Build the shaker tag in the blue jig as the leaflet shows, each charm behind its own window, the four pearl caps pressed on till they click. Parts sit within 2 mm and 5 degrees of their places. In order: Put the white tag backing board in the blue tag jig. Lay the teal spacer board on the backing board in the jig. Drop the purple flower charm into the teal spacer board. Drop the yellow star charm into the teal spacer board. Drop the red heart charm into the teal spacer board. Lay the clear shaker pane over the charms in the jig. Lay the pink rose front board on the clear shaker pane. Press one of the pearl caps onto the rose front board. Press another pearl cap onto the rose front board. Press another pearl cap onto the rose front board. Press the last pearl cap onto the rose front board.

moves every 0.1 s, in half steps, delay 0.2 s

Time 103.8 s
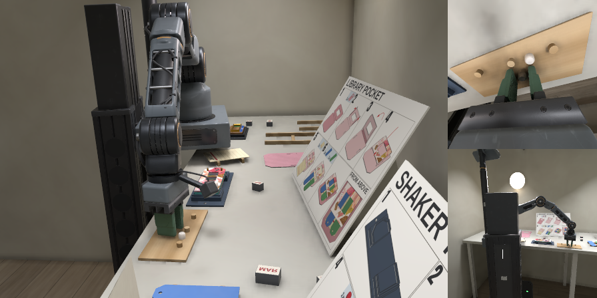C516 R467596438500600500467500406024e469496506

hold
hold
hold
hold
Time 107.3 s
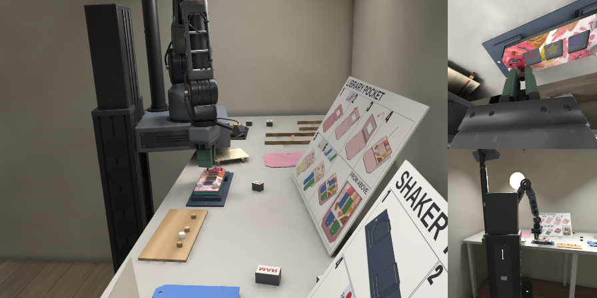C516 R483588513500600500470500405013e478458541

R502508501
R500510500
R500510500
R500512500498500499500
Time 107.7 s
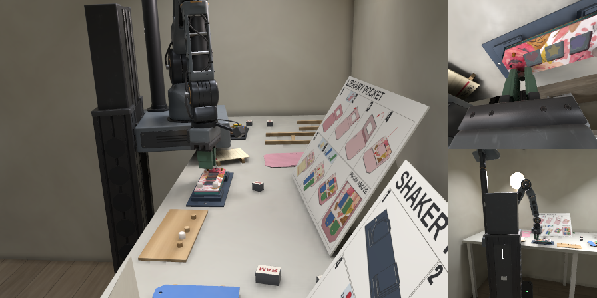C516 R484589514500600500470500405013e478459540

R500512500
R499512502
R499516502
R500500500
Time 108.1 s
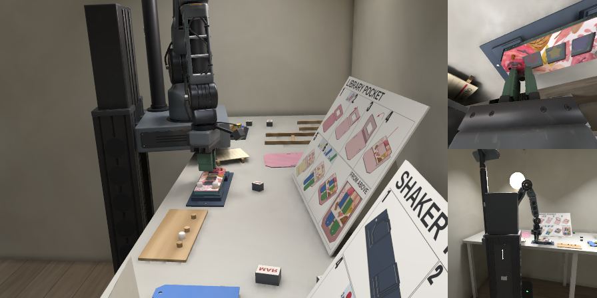C516 R484591514500600499470500405013e479460538

hold
hold
hold
hold
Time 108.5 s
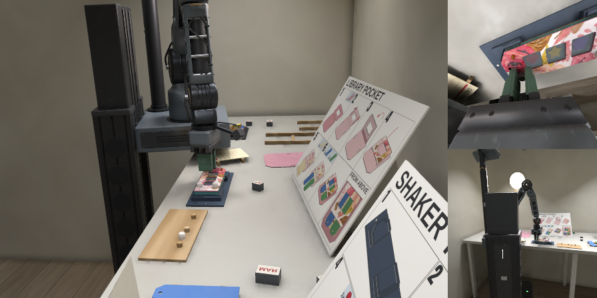C516 R484591513500600500470500405013e479460538

hold
R500500500500500500510
R499500502500500500508
hold
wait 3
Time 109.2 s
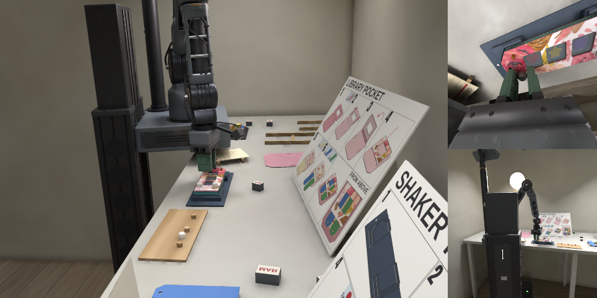C516 R483591514500600500470500405020e479460538

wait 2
R500486500
R499472497502496501500
R496462479502484501500
R493460454500468500503
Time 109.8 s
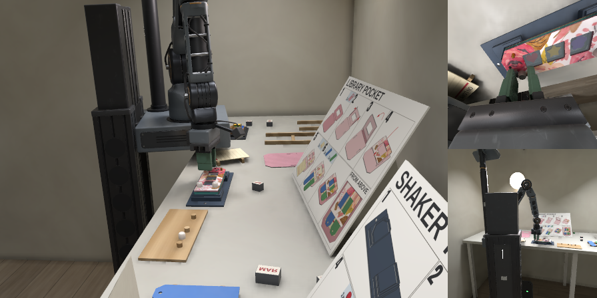C516 R483589514500600500470500405021e478459539

R490460424500456500500
R488466406500446500500
R486476393500442500500
R485488390500442500500
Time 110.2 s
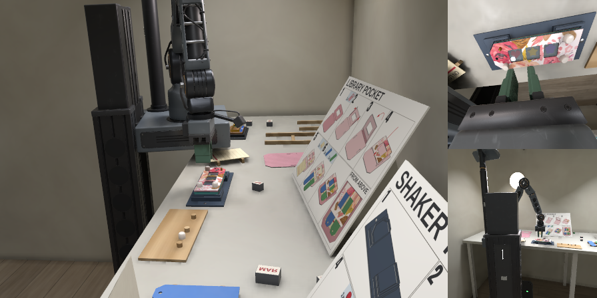C516 R482581502500600500494500400021e476457543

R485500390499444502500
R487508391497444501500
R487518391498444499500
R486524393500444500500
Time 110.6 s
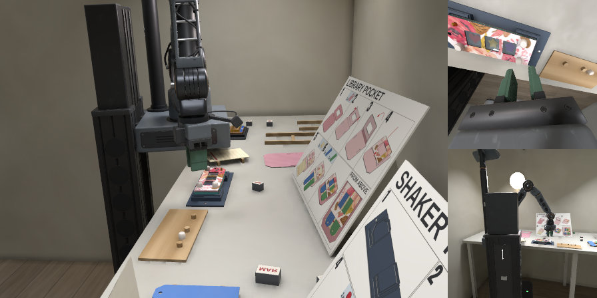C516 R479579479499600501535501406024e474462534

R486530393499444502500
R489534395497444501500
R488538397498444499500
R488538401498446499500
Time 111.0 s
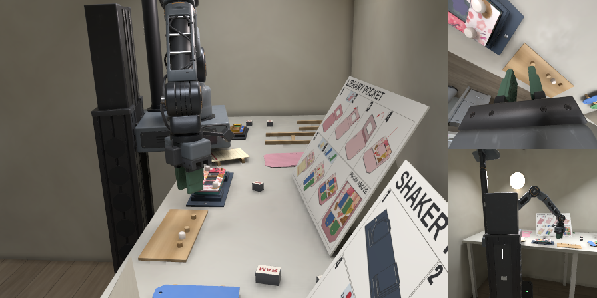C516 R476584457499600501570501428024e473474520

R488532416497454501500
R492526432497464501500
R494520452498474499500
R497514467498482499500
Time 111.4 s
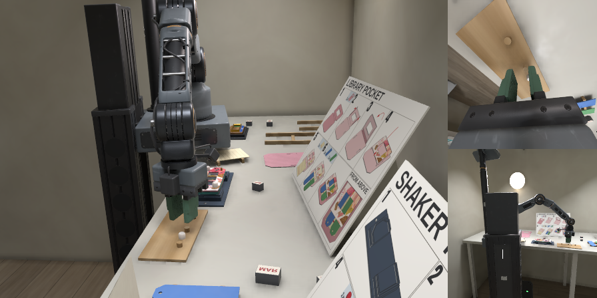C516 R473591438499600500590501457024e472491508

R498506485
R500502496
hold
hold
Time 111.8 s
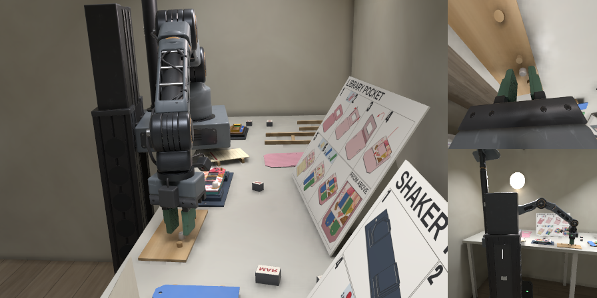C516 R473593432500600500595500467024e472500505

R500502500
R500506500
R500510500
R500512500
R500512500
R500510500
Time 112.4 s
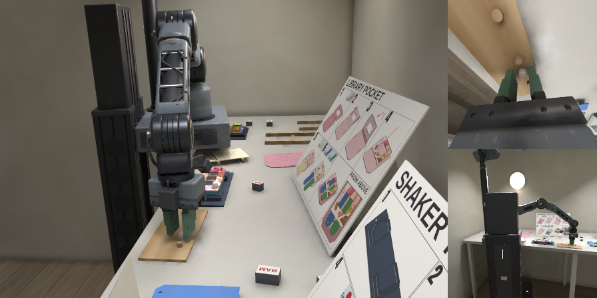C516 R473594432500600500594500467024e472500504

R500506500
R500504500
hold
R500500500500500500476
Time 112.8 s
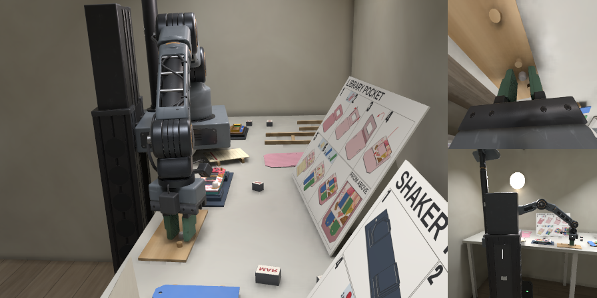C516 R473596432500600500594500467024e472502504

R500500500
hold
hold
hold
hold
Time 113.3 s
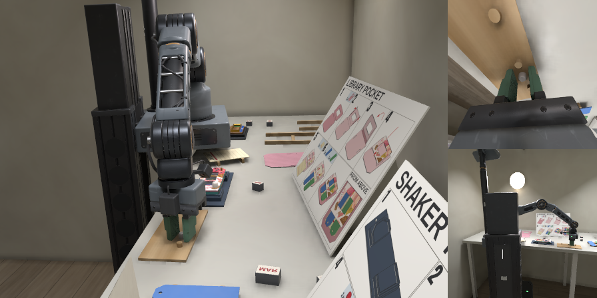C516 R473597432500600500594500467024e472502504

hold
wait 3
R500486500
R501472503500502500500
R505458522500510500500
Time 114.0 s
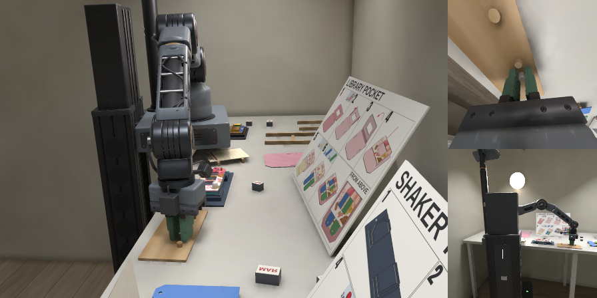C516 R473596432500600500594500467013e472502504

R512454545500520500500
R518448570500530500500
R523450589503538499500
R525458600503540499500
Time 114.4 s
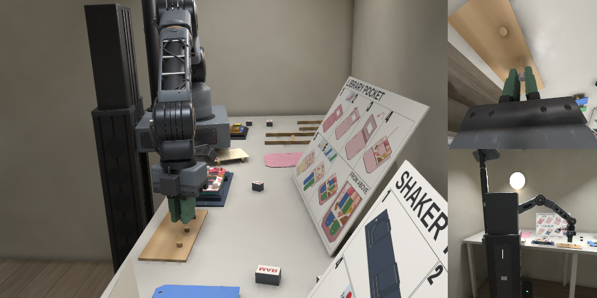C516 R474588438500600499591500458013e472493507

R527466606502538501500
R527476608502538501500
R527486608503538499500
R527494608503538499500
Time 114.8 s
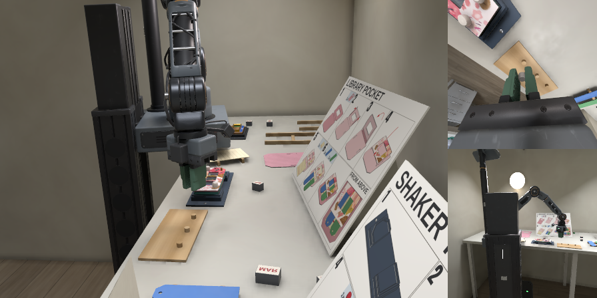C516 R479580456500600499578500437013e475475520

R529500609501538498500
R528508611500538500500
R526512610502536501500
R528518607503534499500
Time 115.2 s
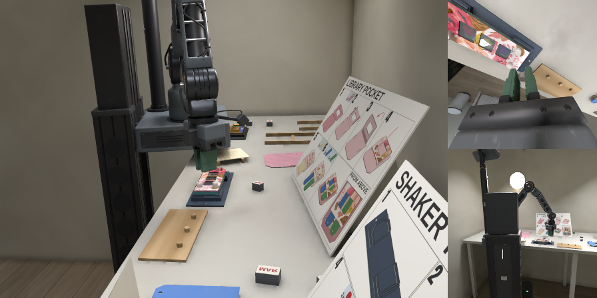C516 R485579482500600499555499416013e477464532

R527520601501534498500
R523522589501530498500
R518522570502524501500
R512522545502516501500
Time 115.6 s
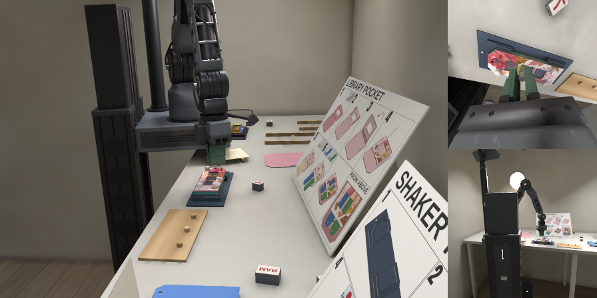C516 R491582503500600499532499405013e480458541

R508518526500510500500
R502514513
R500510504
R500506500
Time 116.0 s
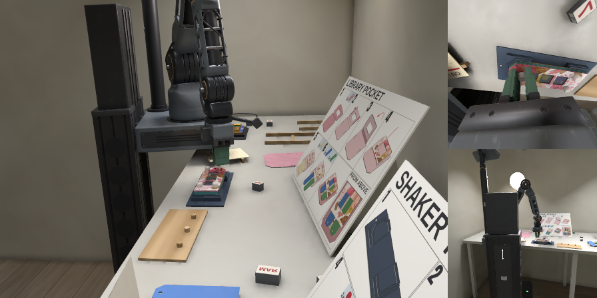C516 R493587512499600500522500402013e483458542

R501504498
hold
R500502500
R500502500
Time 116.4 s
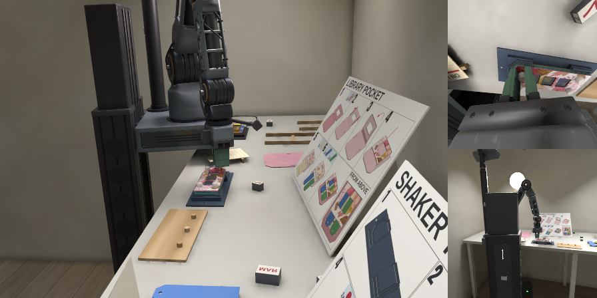C516 R493588512500600500522500402013e483459541

hold
hold
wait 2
R500504500501502498500
R500506500
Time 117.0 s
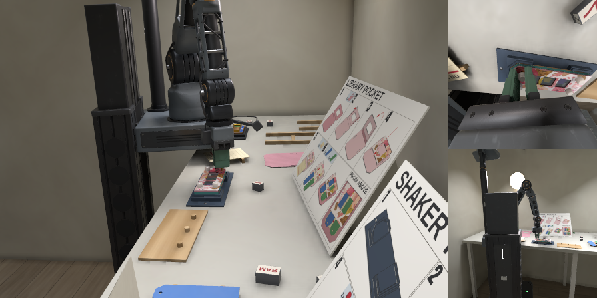C516 R493588512500600500522500402013e484459540

R500510500
R500510500
R500512500
R500512500
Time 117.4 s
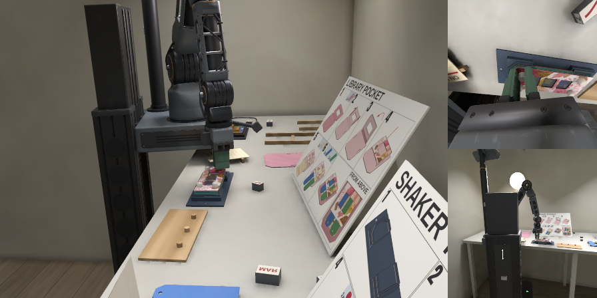C516 R493590512500600500521500402013e484460539

R499512502
R499516502
R500500500
hold
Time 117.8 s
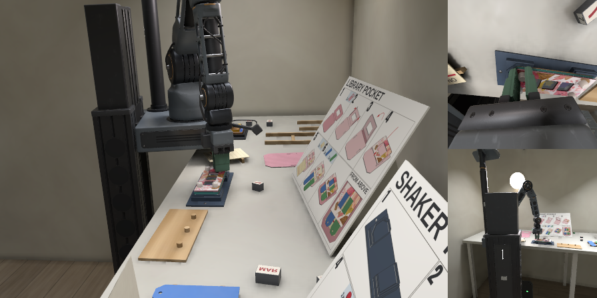C516 R493591512500600500521500402013e484461538

hold
hold
hold
hold
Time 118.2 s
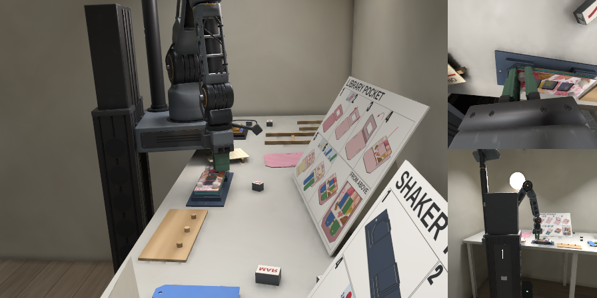C516 R493591512500600500521500402013e484461538

hold
R501500503499500502500
hold
R500500500500500500510
R500500500500500500508
R500500500500500500500
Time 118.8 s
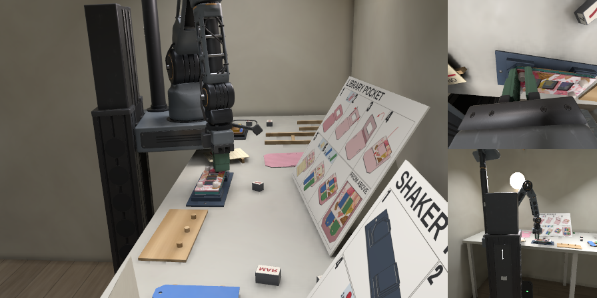C516 R493591512499600499521500402013e485461538

hold
R500500500
hold
hold
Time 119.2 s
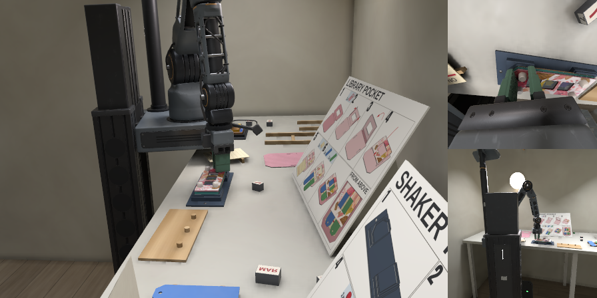C516 R493591512500600500521500402021e485461538

hold
R500490500
R499478502
R491464499
R481454493500500500540
R467444489501500498540
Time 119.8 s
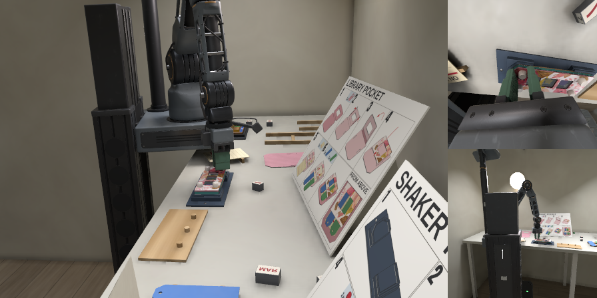C516 R493590512500600500521500402021e484460540

R456438487501500498540
R459444491500500500540
R466454494501500503540
R476468497501500503540
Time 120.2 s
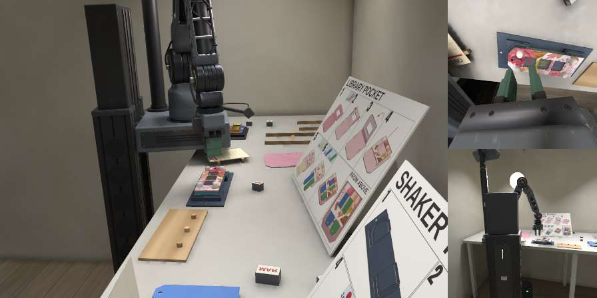C516 R487578511501600500521500402030e477454550

R485478498500500500540
R493490500500500500537
hold
hold
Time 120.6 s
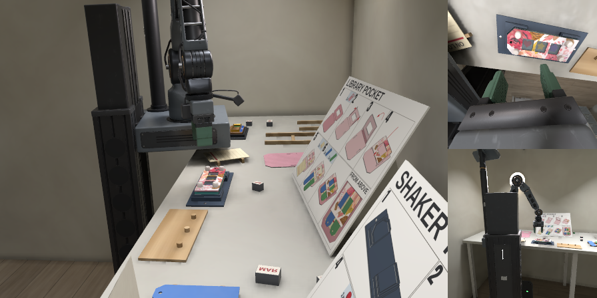C516 R481570510500600500521500402061e473451558

hold
hold
hold
hold
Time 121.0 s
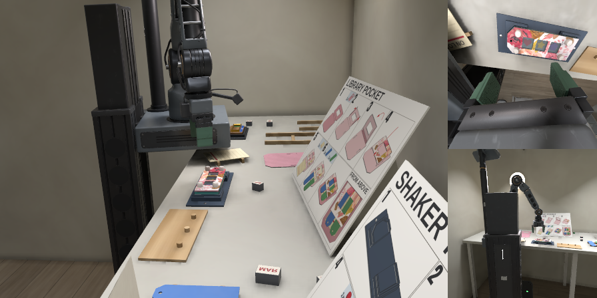C516 R481570510500600500521500402094e473451558

hold
hold
hold
hold
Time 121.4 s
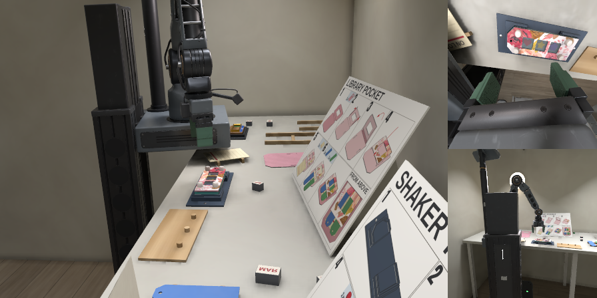C516 R481570510500600500521500402094e473451558

hold
hold
hold
hold
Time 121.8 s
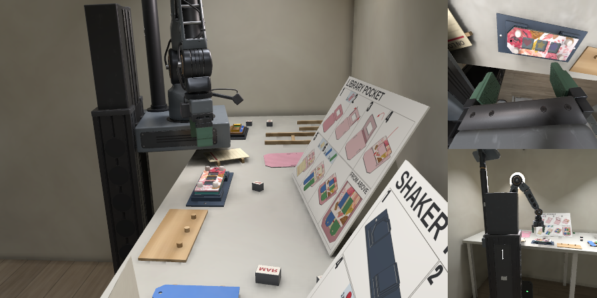C516 R481570510500600500521500402094e473451558

done
